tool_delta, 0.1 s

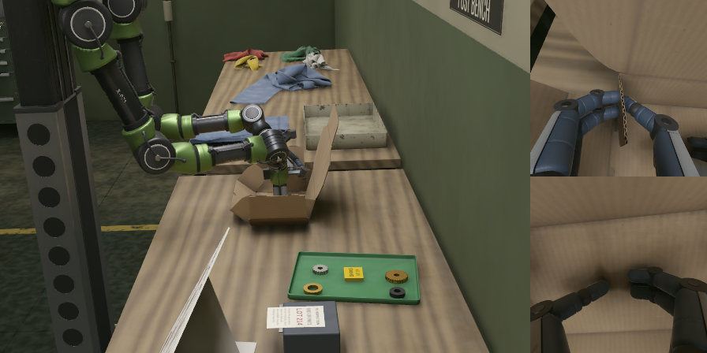R 17 820 1913, 8 100 1, -4 1 -100, 23, tips 0 -20 125, 12 19 129, -12 21 127. L 80 756 2032, 66 75 -3, -5 0 -100, 0, tips 0 9 145, 12 -5 136, -12 -4 137. Base. Camera 819, -2 35 94, 100 5 0

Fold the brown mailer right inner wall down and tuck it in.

R496505516499499500502t500499503i500502501m500501503 L481501494500522500500t500483492i500511495m500510494 B500500500
